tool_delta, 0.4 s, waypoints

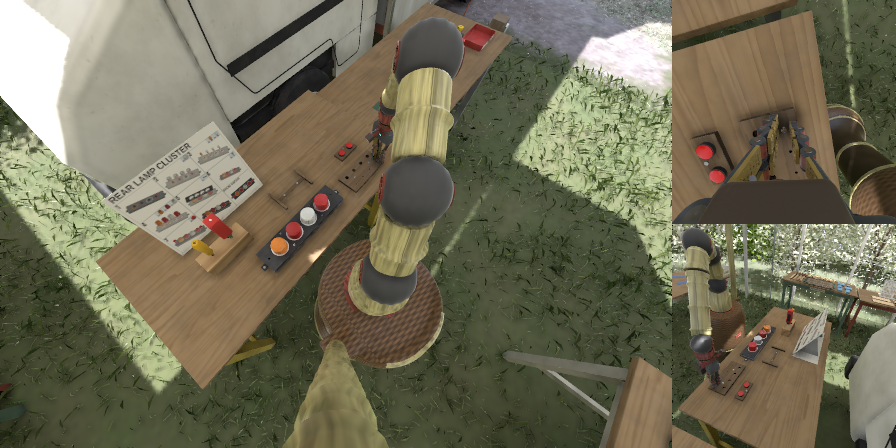R 188 852 681, 0 100 -1, 62 -1 -78, 18. Base. Camera 897, 0 92 39, 100 0 0

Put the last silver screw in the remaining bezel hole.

R500501505500500500482 B500500500
